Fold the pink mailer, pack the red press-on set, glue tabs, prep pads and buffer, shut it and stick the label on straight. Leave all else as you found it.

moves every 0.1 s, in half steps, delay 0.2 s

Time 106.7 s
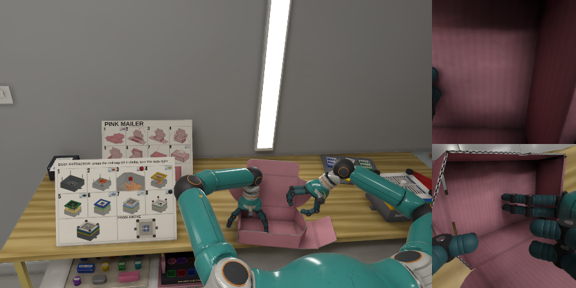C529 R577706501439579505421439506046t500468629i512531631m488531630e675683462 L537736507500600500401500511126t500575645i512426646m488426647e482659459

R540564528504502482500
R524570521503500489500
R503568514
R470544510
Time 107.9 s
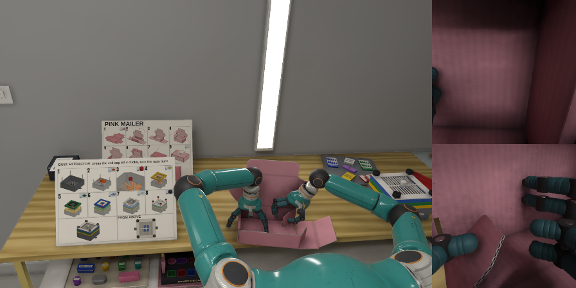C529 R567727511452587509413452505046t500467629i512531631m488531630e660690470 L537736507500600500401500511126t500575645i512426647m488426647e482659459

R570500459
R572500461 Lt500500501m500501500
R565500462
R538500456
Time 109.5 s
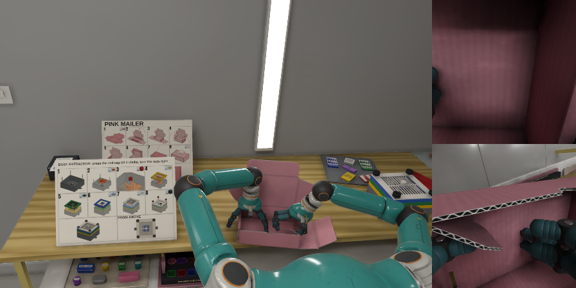C529 R565727492452587509413452505046t500468629i512531631m488531630e665690467 L537736507500600500401500511126t500575646i512426647m488426646e482659459

R580462524 Lm500502501
R585460519
R589466514 Lt500501500
R595480509
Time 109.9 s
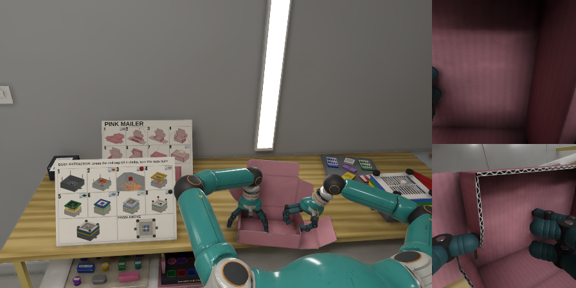C529 R578721496452587509413451505046t500468629i512531631m488531630e674685462 L537736507500600500401500511126t500574645i512426647m488426647e482659459

R596494504
R596502502499500499500
R592510500e547464440
R564532501 Li500503501
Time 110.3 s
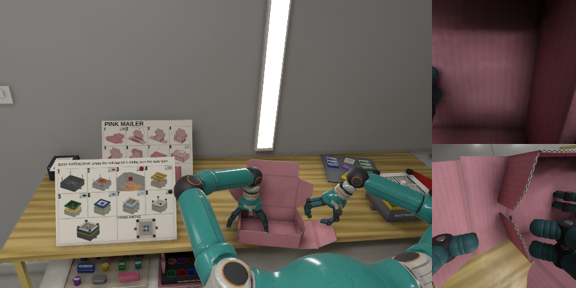C529 R601716498452587509413451505045t500468629i512531631m488531630e690678448 L537736507500600500401500511126t500575645i512426647m488426647e482659459

R530556501
R510568501 Lm500501501
R503562503
R500538503 Lt500500501
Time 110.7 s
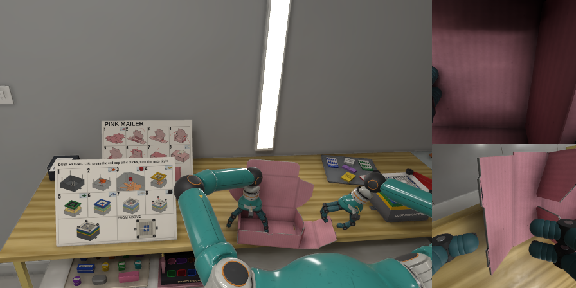C529 R612722498452587509413451505045t500468629i512531631m488531630e695676442 L537736507500600500401500511126t500575645i512426647m488426647e482659459

hold
hold
Lt500499500
R497502503499500499500
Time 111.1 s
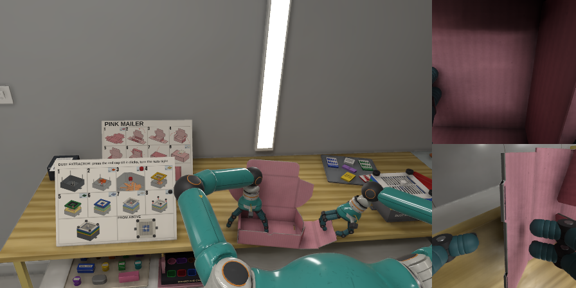C529 R612731498452587509413451505045t500468629i512531631m488531630e695679441 L537736507500600500401500511126t500576646i512426646m488426647e482659459

R480508506494500489500
R461514509491500477500
R451512511490500473500
R452510509493502476500
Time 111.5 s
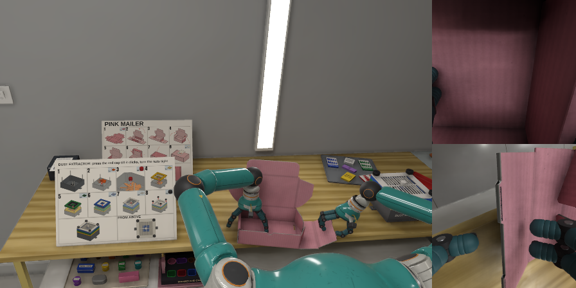C529 R610731498455589508411455506045t500468629i512531631m488531630e693680444 L537736507499600500401499511126t500575646i512426646m488426647e482659459

R456508508495502479500
R460504506498500479500
R473492505497500475500 Lm500502500
R486480503497500472500
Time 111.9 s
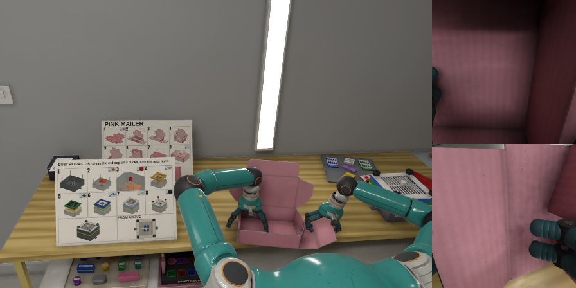C529 R599733499474597502404474508045t500468629i512531631m488531630e677685460 L537736507500600500401500511126t500575645i512426646m488426647e482659459

R486468503
R483460503500500503500
R480454503502500518500t500503499 Li500504502
R477452503503500525500e517484491
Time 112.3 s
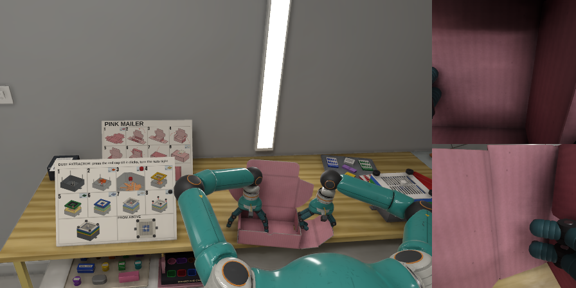C529 R596729500489599501401489509047t500466630i512531631m488531630e670683466 L537736507500600500401500511126t500575645i512426646m488426646e482659459

R475452503503500528500
R475456503502500530500
R483474503500500520500
hold
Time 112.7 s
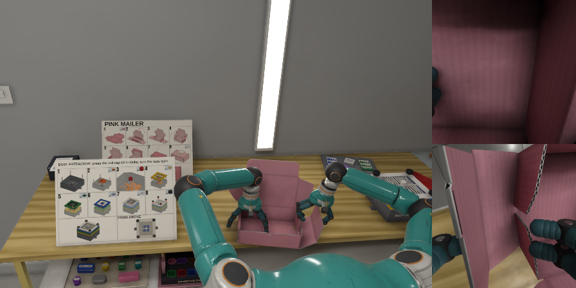C529 R590717500470595503405470508046t500467630i512531631m488531630e673680464 L537736507500600500401500511126t500575645i512426647m488426646e482659459

Rt500502499 Lm500501502
hold
R497500503
R479492505500500506500t500502500 Lm500502501
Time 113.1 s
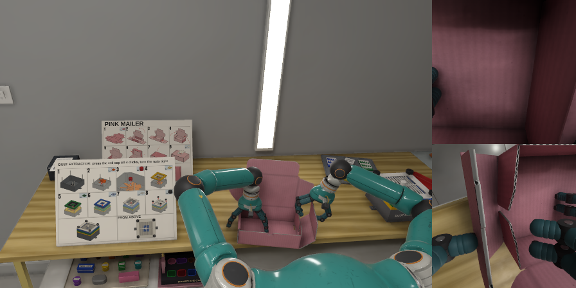C529 R589715500464593503407464508046t500468629i512531631m488531630e674680463 L537736507500600500401500511126t500575645i512426647m488426646e482659459

R458482506502498510500 Lm500502500
R445478508502498510500t500502500
R441480506500500508500t500502500 Lt500499500
R439486508500500508500
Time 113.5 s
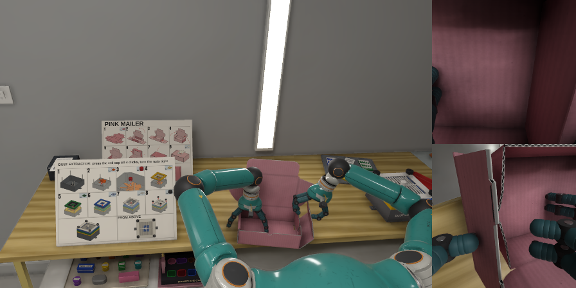C529 R584713500461592503408461507045t500468629i512531631m488531630e671681465 L537736507500600500401500511126t500575645i512426647m488426647e482659459

R436492508500500508500
R436504508500500508500
R441514509502500510500
R458518506502500513500t500499500 Lt500501500
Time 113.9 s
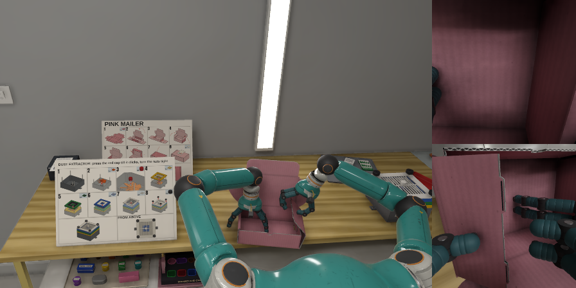C529 R569709501455589503411455507044t500469629i512531631m488531630e659682471 L537736507500600500401500511126t500574645i512426647m488426647e482659459

R482516504500500517500
R523496500502500518500e548508477
R559476496502500516500e570498465
R575474495502500513500e573496459
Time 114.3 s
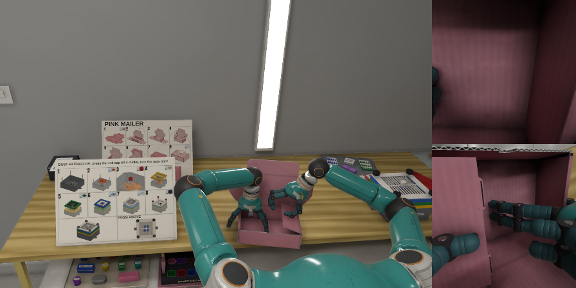C529 R561711502446584504416446507044t500469629i512531631m488531630e661686470 L537736507500600500401500511126t500575645i512426647m488426647e482659459

R566482495502500510500t500499501e563496461
R540490499500500506500t500498501
Lt500499500
hold
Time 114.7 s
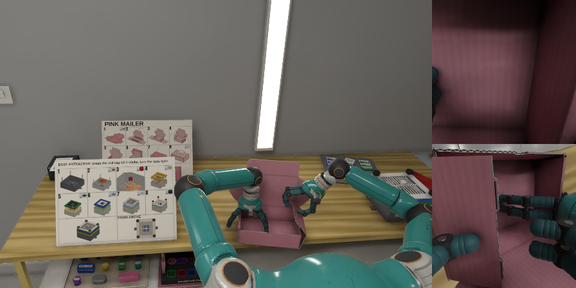C529 R576706501439579506421439506045t500469629i512531631m488531630e674685463 L537736507500600500401500511126t500576645i512426647m488426647e482659459

Rt500499501 Li500504501
hold
hold
hold
R500504503
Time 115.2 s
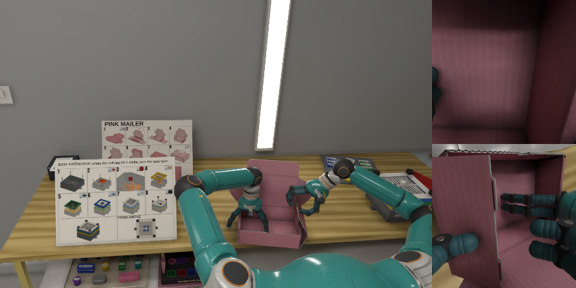C529 R576706501439579505421438506046t500467630i512531631m488531630e674685463 L537736507500600500401500511126t500575645i512426646m488426647e482659459

Lt500500501i500503502
Rt500500501
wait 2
R528506500
R558510498499500501500t500503500i500496500m500496500
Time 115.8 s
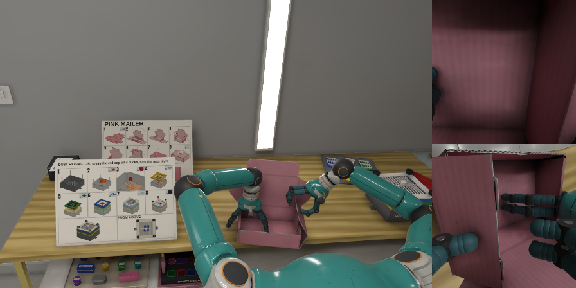C529 R576706501439579505421438506046t500467631i512531631m488531630e674685463 L537736507500600500401500511126t500575646i512426647m488426646e482659459

R578512495499500504500t500511499i500495500m500495500 Lt500499500i500504502m500503501
R586512492t500499499i500495500m500495500
R590510488500500503500i500495500m500495500
R589512486500500506500i500495500m500495500 Li500504501
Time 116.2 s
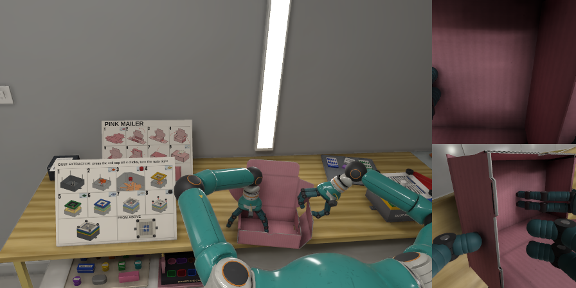C529 R591708499437578505423437507036t500473630i512527630m488527630e685684453 L537736507500600500401500511126t500575646i512426647m488426646e482659459

R580526483502500507500t500501499i500500501m500500501
R565544482500500508500t500509498i500497499m500497499e544482434 Lt500500499
R528562483500500511500t500502500i500498500m500498500e528500454
R490568485500500514500t500506500
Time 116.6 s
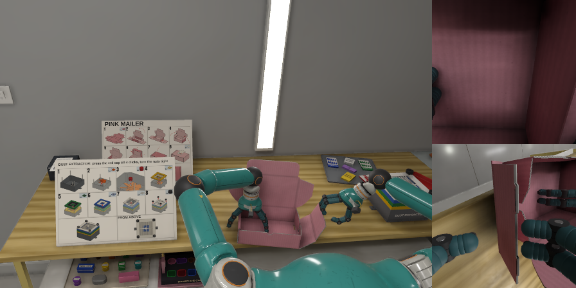C529 R608713496433574507426433506036t500470629i512524631m488524631e698680437 L537736507500600500401500511126t500575646i512426646m488426646e482659459

R462550491502500516500t500504500
R445530491500498514500t500505500
R436512497502500513500t500506498i500495498m500494498 Lt500500501
R435506498500500511500t500511495i500490496m500490496 Lm500502502
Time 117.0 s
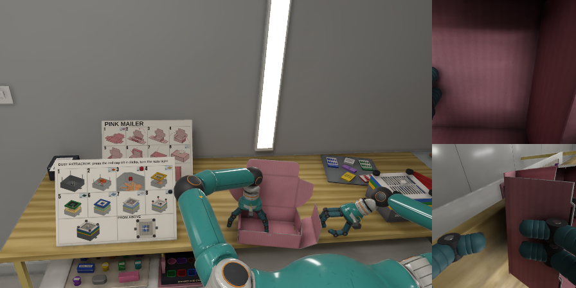C529 R602723493425566507434425506028t500476629i512521630m488521630e698688435 L537736507500600500401500511126t500575645i512426646m488426646e482659459

R436500502t500511494i500489495m500490495
R438496506500500500500t500497502i500504502m500504502e469512540 Li500504502
R439494508500500489500i500509504m500509504
R446494506497500477500i500511505m500511505
